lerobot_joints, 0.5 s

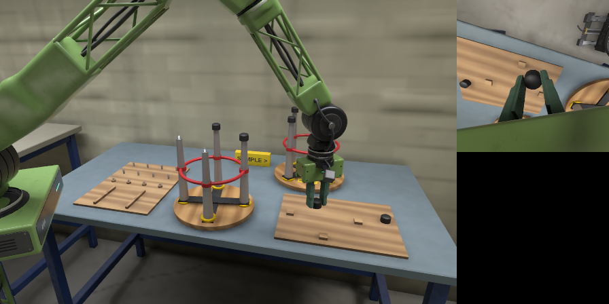R joints 13 47 99 0 33 -101, 869 -194 125, 1 0 -100, -100 5 -1, 28. Torso joints 655. Base. Camera 422 -827 584, 28 89 -37, 95 -31 -2
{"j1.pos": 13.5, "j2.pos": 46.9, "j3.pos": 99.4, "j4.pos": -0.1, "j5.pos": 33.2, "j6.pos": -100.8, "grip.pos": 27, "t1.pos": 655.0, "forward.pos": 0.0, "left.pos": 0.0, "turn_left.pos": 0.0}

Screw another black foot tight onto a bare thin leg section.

{"j1.pos": 9.7, "j2.pos": 37.2, "j3.pos": 113.1, "j4.pos": 0.4, "j5.pos": 29.1, "j6.pos": -122.1, "grip.pos": 0, "t1.pos": 655.0, "forward.pos": 0.2, "left.pos": 0.0, "turn_left.pos": 0.0}
